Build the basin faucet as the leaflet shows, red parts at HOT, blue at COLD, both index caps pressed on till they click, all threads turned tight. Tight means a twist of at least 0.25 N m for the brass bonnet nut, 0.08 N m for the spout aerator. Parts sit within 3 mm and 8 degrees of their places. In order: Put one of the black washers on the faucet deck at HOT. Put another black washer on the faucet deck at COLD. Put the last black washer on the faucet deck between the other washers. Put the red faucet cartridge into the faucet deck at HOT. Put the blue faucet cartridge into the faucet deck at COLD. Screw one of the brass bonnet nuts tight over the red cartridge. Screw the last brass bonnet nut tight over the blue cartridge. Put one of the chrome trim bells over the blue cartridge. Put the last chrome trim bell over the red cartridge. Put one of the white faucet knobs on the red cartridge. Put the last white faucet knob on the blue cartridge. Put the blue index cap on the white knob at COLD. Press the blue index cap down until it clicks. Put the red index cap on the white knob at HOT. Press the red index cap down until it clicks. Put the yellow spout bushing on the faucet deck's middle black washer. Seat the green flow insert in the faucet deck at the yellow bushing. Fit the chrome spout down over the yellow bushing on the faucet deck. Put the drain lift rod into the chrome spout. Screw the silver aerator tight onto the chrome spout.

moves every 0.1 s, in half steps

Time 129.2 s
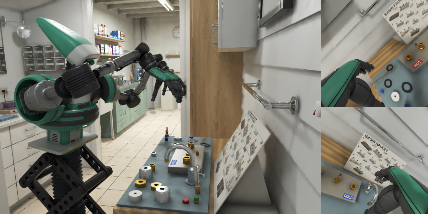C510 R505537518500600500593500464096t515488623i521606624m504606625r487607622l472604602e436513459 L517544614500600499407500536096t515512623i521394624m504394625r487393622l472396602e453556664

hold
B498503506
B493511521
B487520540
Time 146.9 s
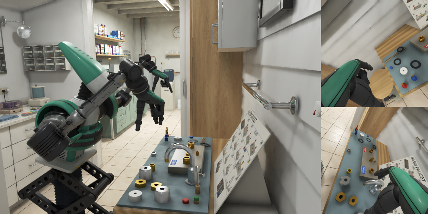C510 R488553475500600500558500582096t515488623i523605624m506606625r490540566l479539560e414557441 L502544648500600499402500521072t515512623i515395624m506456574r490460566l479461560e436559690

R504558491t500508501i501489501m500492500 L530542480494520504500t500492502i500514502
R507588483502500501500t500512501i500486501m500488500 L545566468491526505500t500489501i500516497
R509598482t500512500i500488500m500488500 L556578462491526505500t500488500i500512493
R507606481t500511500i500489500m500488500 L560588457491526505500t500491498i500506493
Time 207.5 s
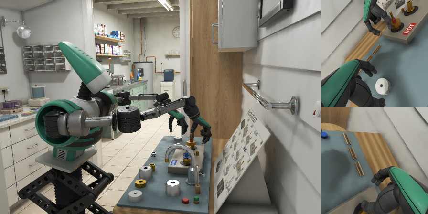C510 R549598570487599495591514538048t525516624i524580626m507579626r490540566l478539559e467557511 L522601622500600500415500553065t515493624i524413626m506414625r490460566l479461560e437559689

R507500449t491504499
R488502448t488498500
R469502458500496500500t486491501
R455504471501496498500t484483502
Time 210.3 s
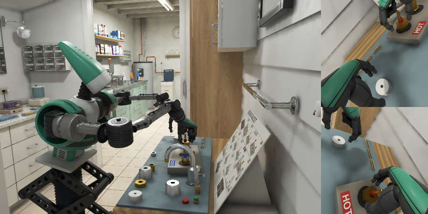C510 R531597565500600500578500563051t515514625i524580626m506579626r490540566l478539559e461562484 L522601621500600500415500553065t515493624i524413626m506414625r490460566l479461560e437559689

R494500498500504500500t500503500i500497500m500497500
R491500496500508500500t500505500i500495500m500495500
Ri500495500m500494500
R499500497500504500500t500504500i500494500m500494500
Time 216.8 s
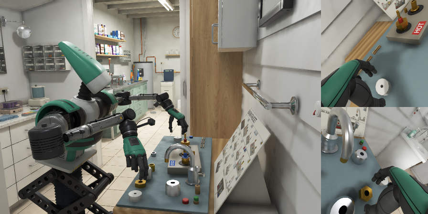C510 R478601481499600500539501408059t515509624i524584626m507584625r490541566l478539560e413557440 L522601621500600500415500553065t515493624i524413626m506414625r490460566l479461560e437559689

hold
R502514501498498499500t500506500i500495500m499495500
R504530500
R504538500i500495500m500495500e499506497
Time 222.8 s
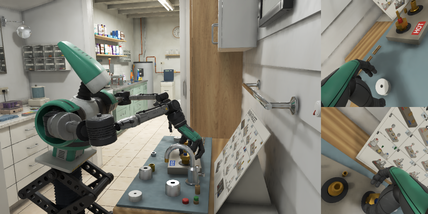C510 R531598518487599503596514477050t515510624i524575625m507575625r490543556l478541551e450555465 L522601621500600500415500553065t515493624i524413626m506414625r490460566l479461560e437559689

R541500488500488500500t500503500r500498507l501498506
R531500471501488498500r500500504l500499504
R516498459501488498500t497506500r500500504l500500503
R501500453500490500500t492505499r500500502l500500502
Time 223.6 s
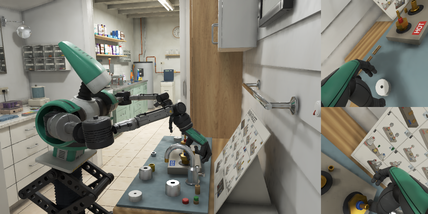C510 R533598507486599501599514492044t510520623i524579625m507579625r490541565l479540559e446556460 L523601621500600500415500553065t515493624i524413626m506414625r490460566l479461560e437559689

R464500531500488500500t500489501r500499501
R479500543500488500500t503492500e503494503
R495500550500488500500t506496500
R511498548500488500500t505499500r500500501
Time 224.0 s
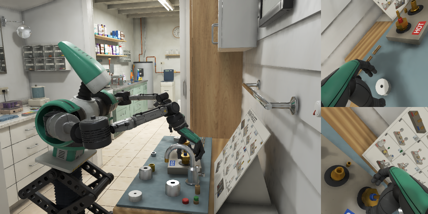C510 R528598515486599500599514500058t509506624i524579625m507579625r490540565l479539559e446555460 L522601621500600500415500553065t515493624i524413626m506414625r490460566l479461560e437559689

R526500536500490500500t506503501
R538500524500490500500t506506501
R540500501500490500500t504509501
R537500482500488500500t502511500
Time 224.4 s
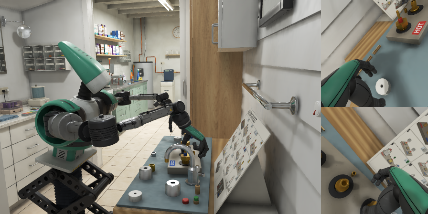C510 R534598520486599499599514508058t518506624i524579625m507579625r490540566l479539559e451556466 L522601622500600500415500553065t515493624i524413626m506414625r490460566l479461560e437559689

R527500465500488500500t498510500
R511500455500490500500t495508500
R493500452498490499500t491503500
R476502458500488500500t490497500
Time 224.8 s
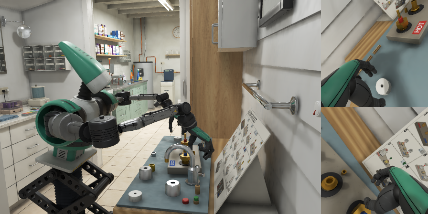C510 R538598514486599498598514515040t520524624i524579625m507579625r490540566l479539559e450557465 L523601622500600500415500553065t515493624i524413626m506414625r490460566l479461560e437559689

R460504476500488500500t491491500e467500463
R453502494500488500500t495488501
R454500518500488500500t499487501
R462500536500488500500t503489501
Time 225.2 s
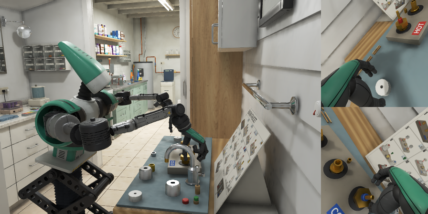C510 R530598511487599496596514523049t508515624i524579625m507579625r490540566l479539559e445557459 L522601621500600500415500553065t515493624i524413626m506414625r490460566l479461560e437559689

R479500548500488500500t506492500
R496500552500488500500t508497500
R514500546502490501500t508502500
R528500533502490501500t507506500
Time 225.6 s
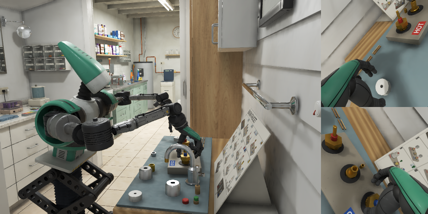C510 R529598521487599495594514531061t514503624i524579625m507579625r490540566l479539559e448557462 L522601621500600500415500553065t515493624i524413626m506414625r490460566l479461560e437559689

R538500513500490500500t504509500
R541500495500488500500t501510500
R534500475500488500500t498510500
R522500461500488500500t495508500
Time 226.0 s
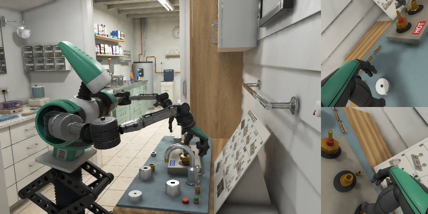C510 R536598522487599495591514538050t524514624i524579625m507579625r490540566l479539559e452558467 L522601622500600500415500553065t515493624i524413626m506414625r490460566l479461560e437559689

R504500452500490500500t491503501e487498484
R487500452500490500500t490498501
R466502456500488500500t491492501
R452502470501488498500t495488501
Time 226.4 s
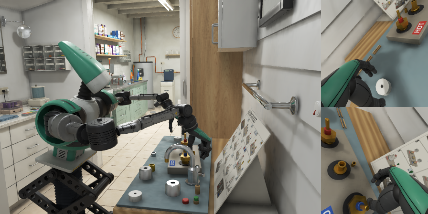C510 R535598513488599494588514545041t512523624i524579625m507579625r490540566l479539559e448558463 L523601621500600500415500553065t515493624i524413626m506414625r490460566l479461560e437558689

R441498496507488488500t499487501
R439492517513490477500t502490500
R458492518512494481500t503499500
R482496508506498491500t504503500
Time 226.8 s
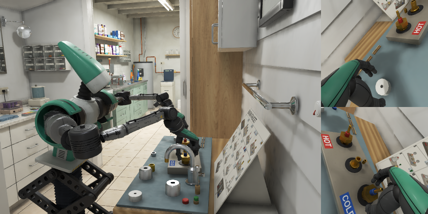C510 R525597514500600499586501551054t512510624i524579625m507579625r490540566l479539559e438561453 L522601621500600500415500553065t515493624i524413626m506414625r490460566l479461560e437558689

hold
R502500501
hold
hold
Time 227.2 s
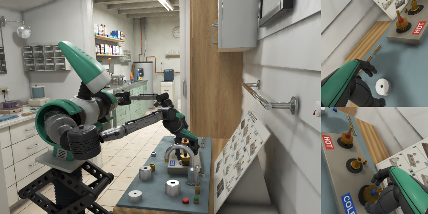C510 R525597514500600500586500551050t515514625i524579625m507579625r490540566l479539559e437561452 L522601621500600500415500553065t515493624i524413626m506414625r490460566l479461560e437558689

R498500499500516500500t500503500i500497500m499498501
R498500499500532500500t500505500i500495500m499496501
R498500499500536500500t500505500m500495500e499486497
R501498498501532498500t500505500i500495500m500494500
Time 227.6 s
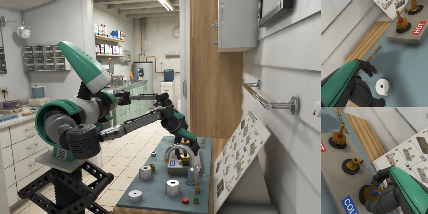C510 R525597514500600500593500536042t515518625i524575625m506576626r490540566l479539559e437560452 L522601621500600500415500553065t515493624i524413626m506414625r490460566l479461560e437559689

Rt500505500i500495500m500494500
R500498500498508499500t500504500i500495500m500495500
Rt500499500i500495500m500494500
Rt500508498i499497499m500496498r500500499
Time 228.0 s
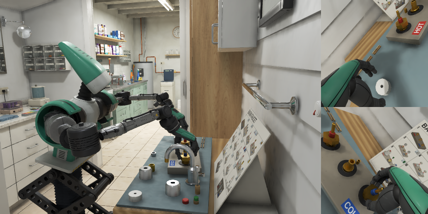C510 R525597514501600500596500528036t515519625i524571626m506571626r490540566l479539559e438559452 L522601621500600500415500553065t515493624i524413626m506414625r490460566l479461560e437559689

Rt502522494i498491497m500490496r500500497l500500498
Rt503535489i498485496m499485494
R498498499t504536487i498484495m499484493r500500497l501500497
Ri498483495m499483493r500500497
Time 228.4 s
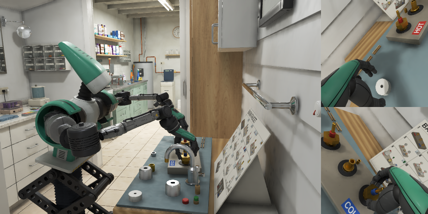C510 R525597514500600499596500528033t515522624i524570625m506570625r490540563l479539557e438559452 L522601621500600500415500553065t515493624i524413626m506414625r490460566l479461560e437559689

Ri498482495r500500497l501501498
R500498500500508500500r500500497l500500498
R500498500500524500500m500482493r500500497l500500498
R500498500500536500500
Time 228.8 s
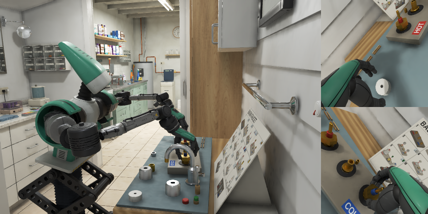C510 R525597514500600500598500521033t515522624i524570625m506570625r490540560l479540554e438559453 L522601621500600500415500553065t515493624i524413626m506414625r490460566l479461560e437559689

R500498500500542500500r500501497l500501498
R498498499500542500500
R498498499500542500500
R500498500500542500500m498482493r499501499l500501498
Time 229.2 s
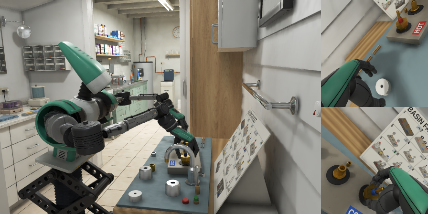C510 R525597514500600500600500492033t515522624i524570625m507570625r490541557l479541552e441558455 L522601621500600500415500553065t515493624i524413626m506414625r490460566l479461560e437559689

R500496500498542499500
R498496499498542499500e522488522
R498496499500542500500r500502499
R498496499500542500500
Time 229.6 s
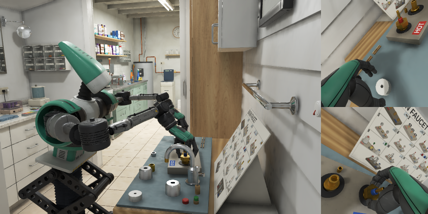C510 R525598514500600500593500463033t515522624i524570625m506570625r490542556l478542551e445557459 L523601621500600500415500553065t515493624i524413626m506414625r490460566l479461560e437559689

R498496499500542500500
R498496499498542499500
R498496499500540500500
R498496499500540500500e523492529
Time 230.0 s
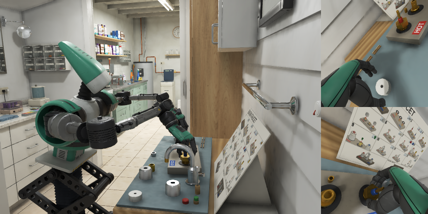C510 R525598514500600500579500438033t515522624i524570625m506570625r490543556l478542551e450557464 L523601621500600500415500553065t515493624i524413626m506414625r490460566l479461560e437559689

R498496499500542500500
R498496499498542499500
R496496499498542499500e519484529
R496496499500542500500e516466530
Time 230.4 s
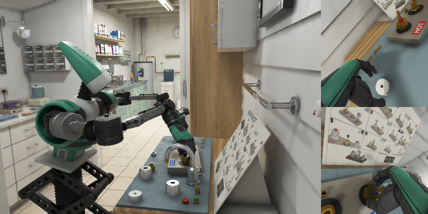C510 R525598514500600500557500418033t515522624i524570625m506570625r490543556l478542551e454555470 L523601621500600500415500553065t515493624i524413626m506414625r490460566l479461560e437559689

R496496499500542500500e515458532
R496496499500540500500e515458534
R496496499498540499500e514462536
R496496499498532499500e510468530
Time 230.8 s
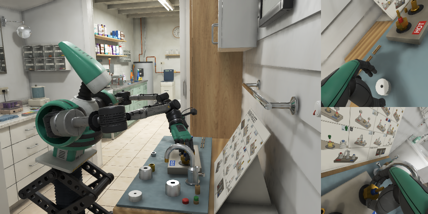C510 R524598514500600500532500405033t516522624i524570625m506570625r490543556l478542551e457547477 L523601621500600500415500553065t515493624i524413626m506414625r490460566l479461560e437559689

R496496499500518500500
hold
hold
Rt502527492i498486496m500487495
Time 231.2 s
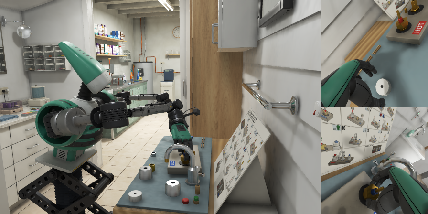C510 R524598514500600500523500403033t516522624i524570625m506570625r490543556l478542551e458545479 L523601621500600500415500553065t515493624i524413626m506414625r490460566l479461560e437559689

R498498499t500509498i499495499m500495499e497488501
Rt500499500i500501500m500501500e497482503
R498496499t500499500
Rt500499500i500502500m500502500
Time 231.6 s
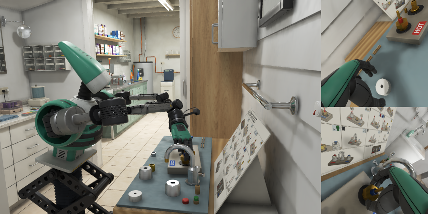C510 R524597513500600500524500403037t516519624i524571625m506572625r490543556l478542551e458543480 L522601621500600500415500553065t515493624i524413626m506414625r490460566l479461560e437559689

R498498499500498500500t500499500i500503500m500503500
R500498500500488500500t500495500i500506500m500506500r500499501l500499501
R500498500500478500500t499493500i500507500m500507500r500500503
R500498500500468500500t499495500r500499505l500499504e484488476
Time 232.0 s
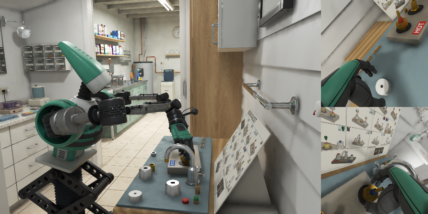C510 R524597513500600500533500406049t516514624i524578625m506578626r490543558l478541552e457543478 L522601621500600500415500553065t515493624i524413626m506414625r490460566l479461560e437559689

R498500499500462500500t499499500r500497505
R497500501500460500500r500498506l501499506
R500500500500460500500
R502498501500460500500l501499504
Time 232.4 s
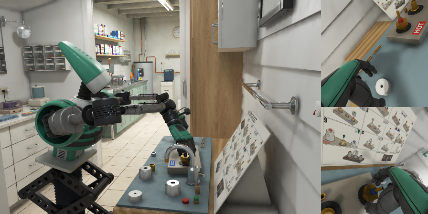C510 R524597514500600500558499419051t515514624i524579625m506580626r490541564l479539558e453541472 L522601621500600500415500553065t515493624i524413626m506414625r490460566l479461560e437559689

R500498500500460500500r500500502l500500502
R497498501500460500500
R500498500500460500500
R500500500499460502500
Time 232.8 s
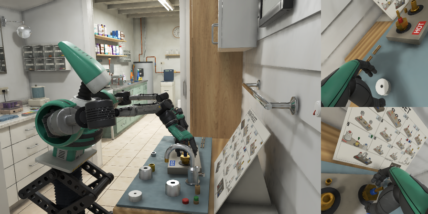C510 R524597514500600499579499438051t515514624i524579625m506580626r490540566l478539559e449542466 L522601621500600500415500553065t515493624i524413626m506414625r490460566l479461560e437559689

R500500500502460501500
R499500502502460501500
R498498499500460500500
R500498500500460500500
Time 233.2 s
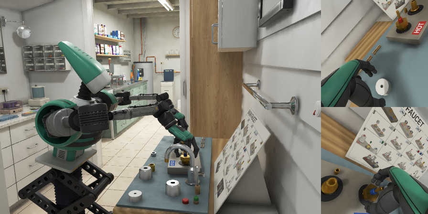C510 R524597514500600499593499463051t515514624i524579625m506580626r490540566l478539559e444544461 L522601621500600500415500553065t515493624i524413626m506414625r490460566l479461560e437559689

R500500500500460500500
R500500500502460501500
R500500500502460501500
R500498500500460500500
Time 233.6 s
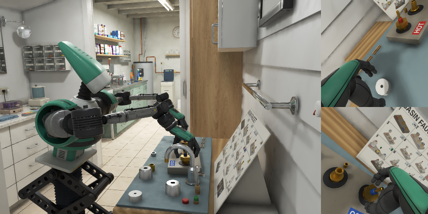C510 R524597514500600500600500491051t515514624i524579625m506580626r490540566l478539559e440546456 L522601621500600500415500553065t515493624i524413626m506414625r490460566l479461560e437559689

R498500499500460500500
R498500499500460500500e485504488
R500500500500460500500
R500498500500460500500
